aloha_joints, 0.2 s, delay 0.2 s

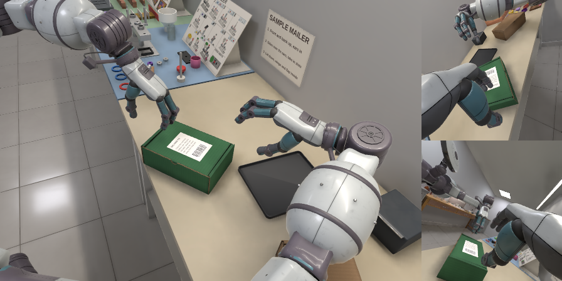R joints 100 48 -45 68 148 -97 -72, 762 -280 210, -21 69 -70, -14 68 72, 78, tips 21 9 154, 30 107 155, 6 107 155. L joints 130 43 -85 119 87 -65 18, 640 2 149, -4 9 -100, -50 86 9, 78, tips 21 -9 153, 29 -107 154, 6 -107 155. Torso joints 277. Base. Camera 285 -591 690, 53 51 -68, 73 -68 6
[2.274, 0.750, -1.477, 2.077, 1.515, -1.143, 0.311, 0.66, 0.021, -0.009, 0.153, 0.029, -0.107, 0.154, 0.006, -0.107, 0.155, 1.749, 0.831, -0.782, 1.188, 2.585, -1.687, -1.264, 0.66, 0.021, 0.009, 0.154, 0.030, 0.107, 0.155, 0.006, 0.107, 0.155, 0.277, 0.000, 0.000, 0.000]

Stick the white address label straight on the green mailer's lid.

[2.312, 0.866, -1.432, 2.097, 1.639, -1.190, 0.190, 0.65, 0.021, -0.009, 0.153, 0.029, -0.107, 0.154, 0.006, -0.108, 0.154, 1.749, 0.831, -0.782, 1.187, 2.585, -1.687, -1.264, 0.66, 0.021, 0.008, 0.154, 0.030, 0.108, 0.155, 0.006, 0.106, 0.155, 0.277, 0.000, 0.000, 0.000]
